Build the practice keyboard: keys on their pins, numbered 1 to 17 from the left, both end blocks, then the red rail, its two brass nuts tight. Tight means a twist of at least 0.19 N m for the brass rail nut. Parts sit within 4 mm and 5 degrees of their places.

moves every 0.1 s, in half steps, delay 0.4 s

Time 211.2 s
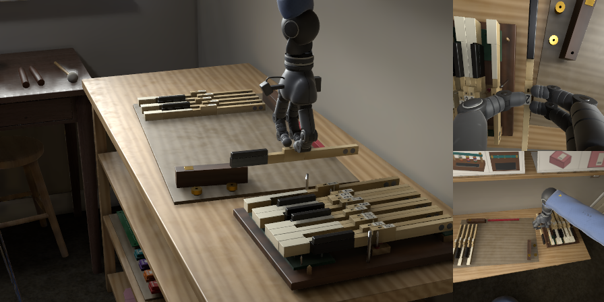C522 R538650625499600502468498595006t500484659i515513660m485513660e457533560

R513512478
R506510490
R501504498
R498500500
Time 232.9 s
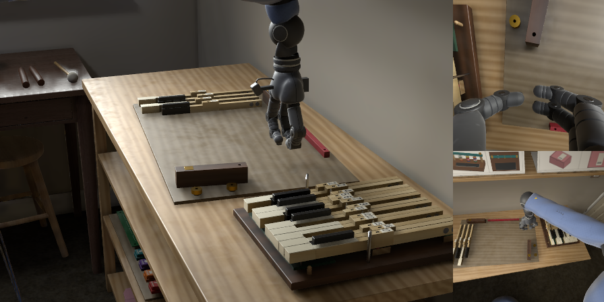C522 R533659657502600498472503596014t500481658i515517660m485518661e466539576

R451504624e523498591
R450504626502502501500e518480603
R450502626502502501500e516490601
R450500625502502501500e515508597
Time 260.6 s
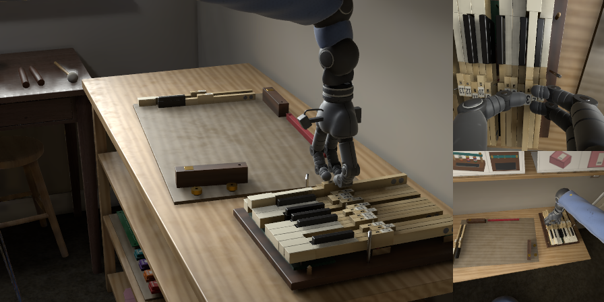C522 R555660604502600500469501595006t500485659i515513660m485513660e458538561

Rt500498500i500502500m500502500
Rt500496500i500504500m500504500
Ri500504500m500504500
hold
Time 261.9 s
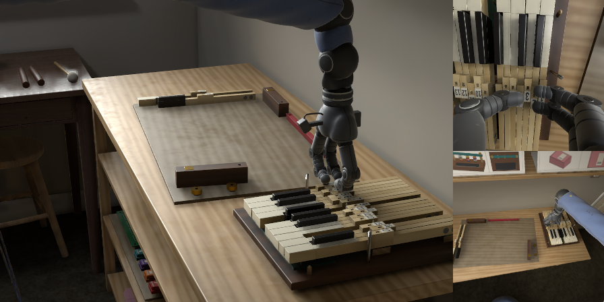C522 R555661605502600500469501595015t500481659i515518660m485518661e458541560

R451502624e526502545
R451502622500502502500e527506547
R451502624e528506553
R452502626500502502500e530506560
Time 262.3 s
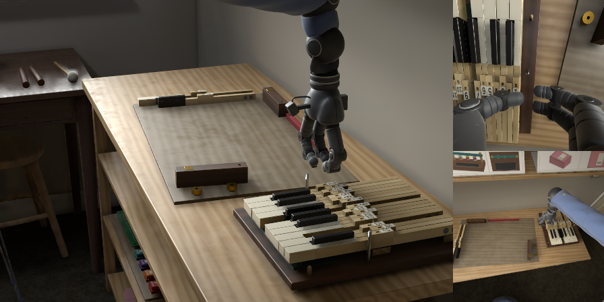C522 R549657620503600500469501595015t500481659i515518660m485518661e459538562

R451502624e532508566
R452502626502502501500e530506567
R452502626e529506571
R451502624502502501500e528508575
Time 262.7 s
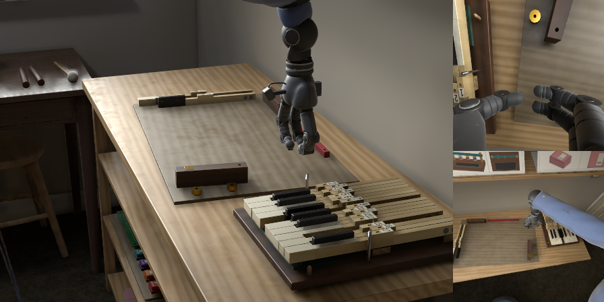C522 R539658648502600499470501595015t500481659i515518660m485518661e465537572

R451502624e527512580
R451502624500502500500e524510585
R451502624500502500500e522512587
R451502624502502501500e520512594
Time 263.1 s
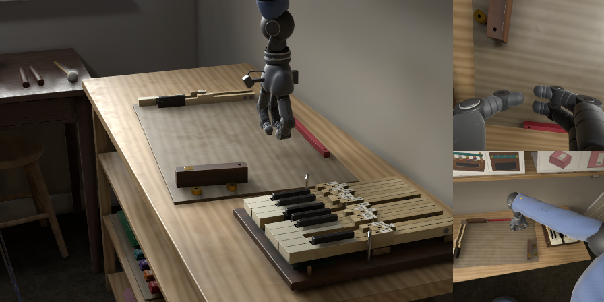C522 R528660675501600500471501596015t500481659i515518660m485518661e471537587

R453502624502502501500
R451502624
R451502624502502500500e509514601
R452502626e502494611
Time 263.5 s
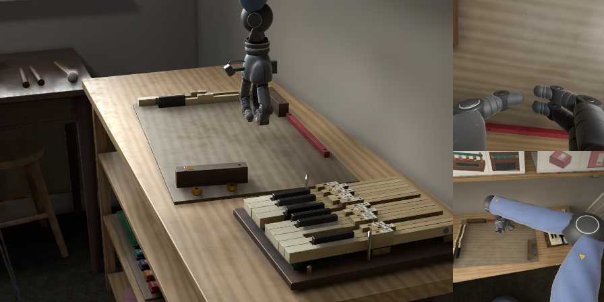C522 R518661703501600499473501596015t500481659i515518660m485518661e476538607

R451500624502502500500e494480619
R451500622500502500500e491496616
R451502622e490516612
R451504624502502501500e487524609
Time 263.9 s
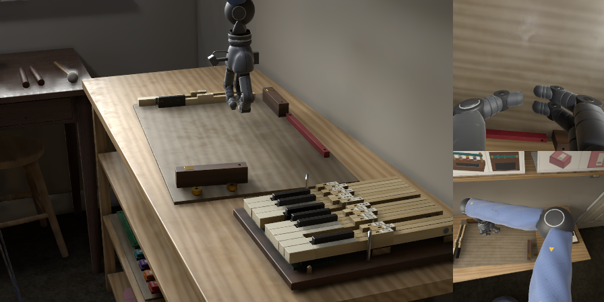C522 R508662730500600500475500597015t500481659i515518660m485518661e479540629

R453502622e480520608
R453502615e476520607
R458500602e475520595
R467500581e477518578
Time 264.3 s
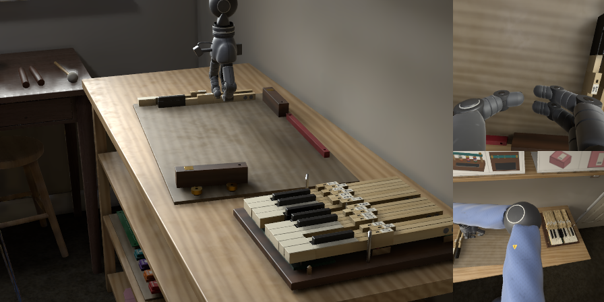C522 R497663758499600500476500597015t500481659i515518660m485518661e477538655

R477504555
R484506535
R492508517
R496506507
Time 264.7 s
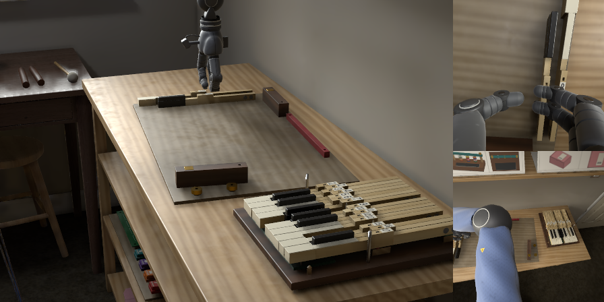C522 R488664781499600500477500597015t500481659i515518660m485518661e472542678

hold
hold
hold
hold
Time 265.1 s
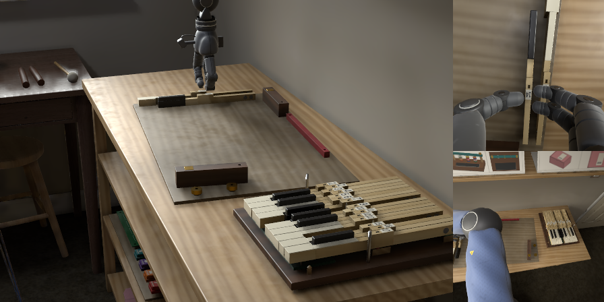C522 R486666788499600500477499597015t500481659i515518660m485518661e469544686

hold
R498500500
hold
hold
R498498500
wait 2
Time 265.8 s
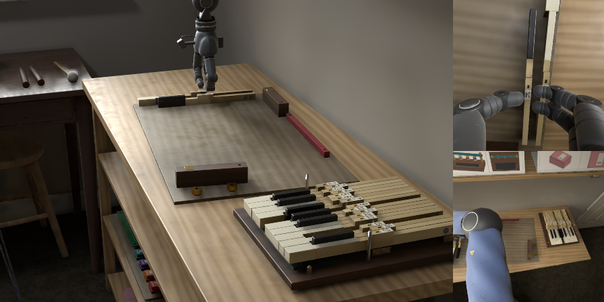C522 R486666788499600501476499597015t500481659i515518660m485518661e469545686

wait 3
R498500500
R498506500
R496512501
R496516501
R496512501
R496506501
R496502501
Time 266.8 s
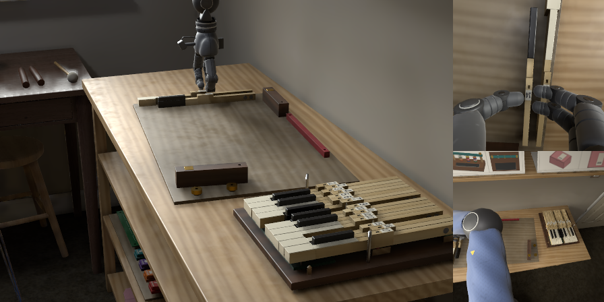C522 R486668788499600501476499597015t500481659i515518660m485518661e470546686

hold
Rt500506500i500496500m500495500
Rt500507500i500495500m500494500
Ri500495500m500494500
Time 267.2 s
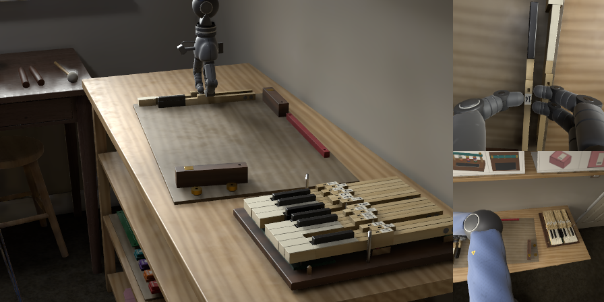C522 R486670788499600501476499597015t500481659i515518660m485518661e470547687

Rt500499500i500495500m500498500
R498498500t500501498i500499499m500497498
Rt500504497i500497498m500496497
Rt500508495i500496497m500495497
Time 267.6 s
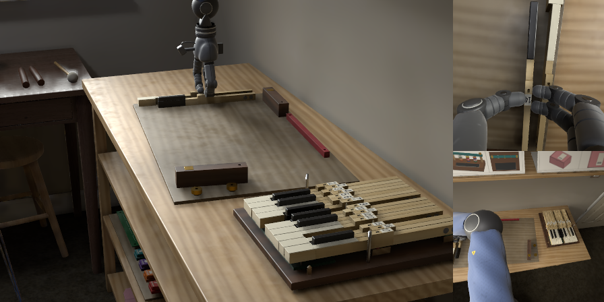C522 R486671788499600501476499597007t500485659i515515660m485514661e470547687

Ri500495497
Rt500508495m500494497
hold
hold
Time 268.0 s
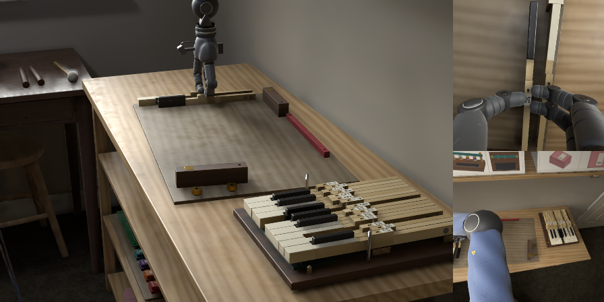C522 R486671788499600501476499597006t500484659i515513660m485513660e470547687

R498486500i500494497
R498472499
R500450492
R501434481e500456484
R505442462e506460467
R509460440
R515478414
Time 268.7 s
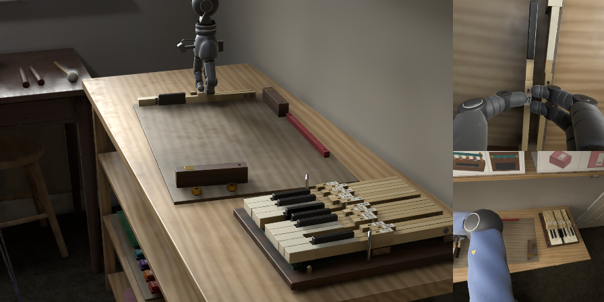C522 R486668788499600501476499597006t500485659i515513660m485513661e470546686

R522488391
R523492381498498500500e522488393
R524492376e517484388
R524492376e513492389
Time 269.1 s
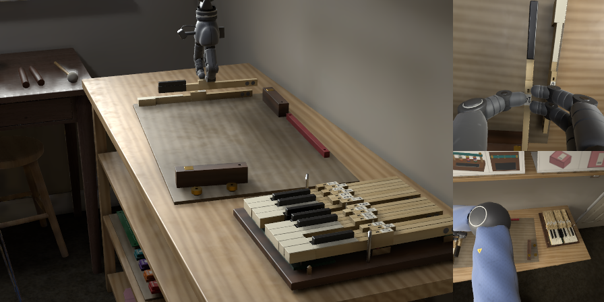C522 R487657780500600501476499597006t500485659i515513660m485513661e472537676

R526492376e508494386
R528492377498498500500e502492394
R530492377e497494391
R531492379498498500500e493496392
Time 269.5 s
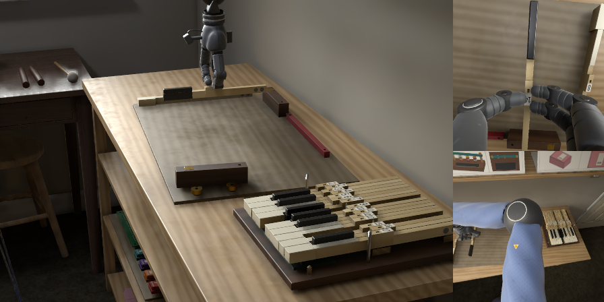C522 R493655754500600501475499597006t500485659i515513660m485513661e477534652

R533492378e489498391
R533492378498498500500e484498399
R535492378e480498400
R537490379500498500500e477500403
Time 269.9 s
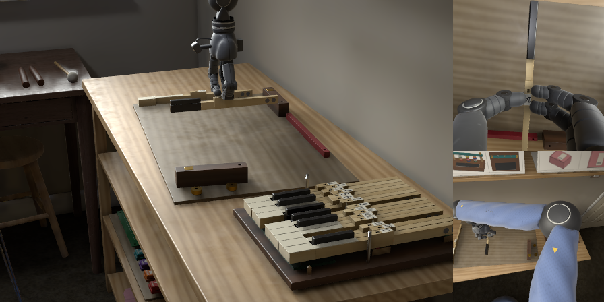C522 R499654726500600501475499597006t500485659i515513660m485513661e477531625

R537494379e475502409
R539492378498498499500e472504414
R539490380498498499500e471504419
R540492382e470506425
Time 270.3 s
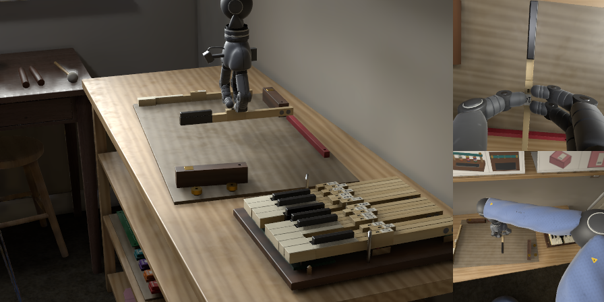C522 R507653698500600501473499596006t500485659i515513660m485513661e473530601

R543492379498498500500e469506429
R542492382e468506434
R544490381498498499500e470506442
R544490383e472508447
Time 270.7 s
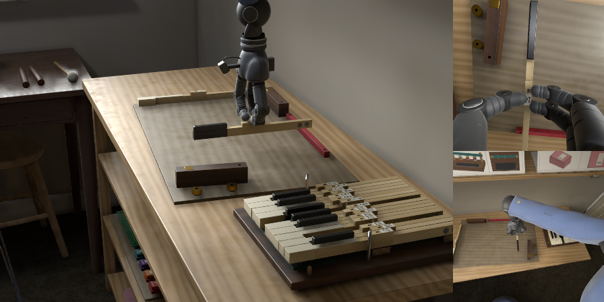C522 R516652671500600501472499596006t500485659i515513660m485513661e467530581

R546490383e476510455
R549492384500498498500e480510464
R549492384e485508473
R549494384e488510478
